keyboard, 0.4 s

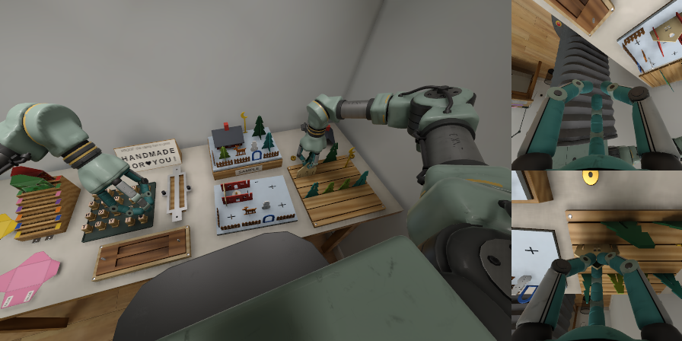R 214 595 500, 3 100 -9, 96 -5 -27, 4, tips 0 -10 147, 8 4 148, -10 6 148. L -276 428 220, 48 83 -28, 12 25 96, 14, tips 0 15 147, 13 -7 146, -13 -7 147. Base. Head -20 52. Camera 672, 0 79 61, 100 0 0

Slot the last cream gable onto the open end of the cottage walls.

R> r13 z16 thumb 0 22 -14 index -24 -13 -23 middle 30 -16 -22
